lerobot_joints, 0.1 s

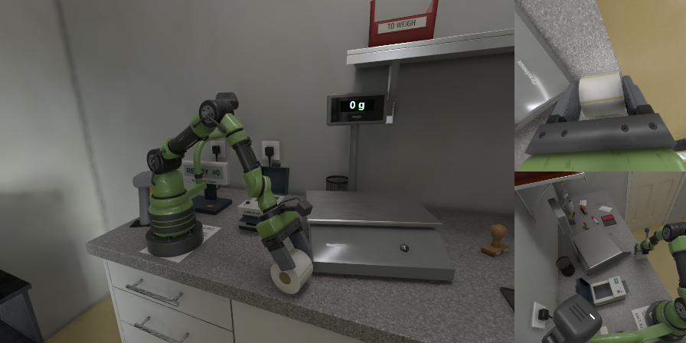R joints 8 54 100 26 -7 162, 423 -66 85, 51 -12 -85, -22 -98 0, 65. Camera 572 -556 419, -42 87 -25, 91 42 -5
{"j1.pos": 7.8, "j2.pos": 54.4, "j3.pos": 99.6, "j4.pos": 26.0, "j5.pos": -7.3, "j6.pos": 162.0, "grip.pos": 70}

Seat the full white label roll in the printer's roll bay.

{"j1.pos": 8.0, "j2.pos": 47.4, "j3.pos": 103.2, "j4.pos": 21.0, "j5.pos": -3.6, "j6.pos": 158.3, "grip.pos": 65}
